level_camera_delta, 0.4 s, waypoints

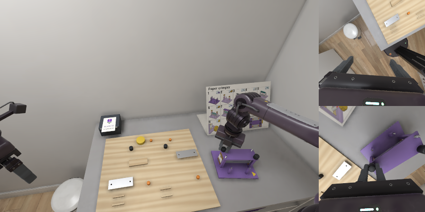R 313 624 425, 0 100 0, 84 0 -54, 21. L -385 388 204, 0 100 0, 89 0 -45, 110. Base. Camera 739, 0 64 77, 100 0 0

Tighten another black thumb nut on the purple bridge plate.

R500499500500500500515 L500500500500500500500 B500500500
